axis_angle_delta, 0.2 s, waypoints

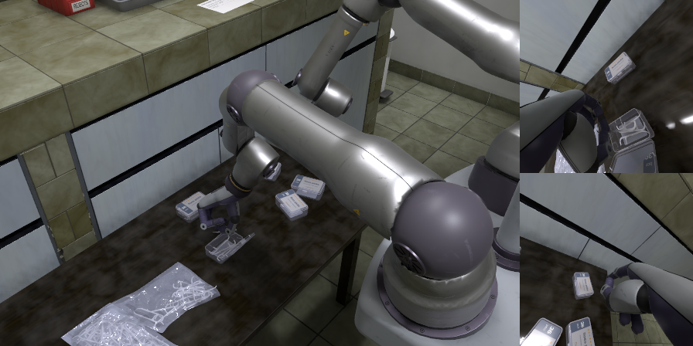R 576 -227 148, 2 -1 -100, 93 -37 2, 0, tips 36 86 104, 29 124 133, 6 28 83, -11 25 77. L 551 100 65, -24 26 -94, -94 -29 16, 0, tips 17 -44 113, 23 -55 114, 5 -32 84, -11 -28 74. Camera -106 651 941, 54 -57 -62, -73 -68 0

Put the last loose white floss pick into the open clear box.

right thumb: 0.0 0.0 0.0; index: 0.0 0.0 0.0; middle: 0.0 0.0 0.0; ring: 0.0 0.0 0.0
left position: 0.1 0.1 -1.3; thumb: 0.1 -0.3 -0.1; index: 0.0 0.3 -0.2; middle: 0.0 0.0 0.1; ring: 0.0 0.0 0.1
